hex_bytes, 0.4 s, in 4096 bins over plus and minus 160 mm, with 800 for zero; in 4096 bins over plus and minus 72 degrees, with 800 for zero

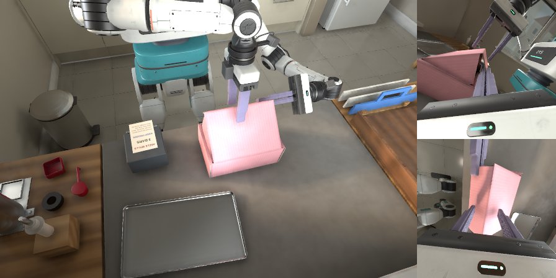R 92 541 475, 3 99 -11, 26 -11 -96, 68. L 181 578 539, -97 0 -26, -20 -65 74, 2. Base. Camera 1473, 2 83 56, 100 -2 0

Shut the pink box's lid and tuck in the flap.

8767EE874800800800781800800800800800800FFF800800800
